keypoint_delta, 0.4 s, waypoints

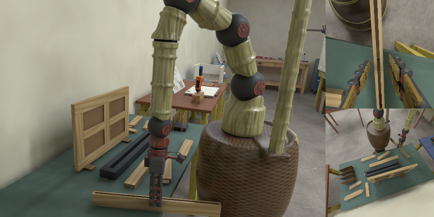R 2 569 795, 0 100 1, -8 1 -100, 42. Base. Camera 627, 1 28 96, 100 -4 0

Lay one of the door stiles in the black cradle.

R499501504499500498499500498 B500500500
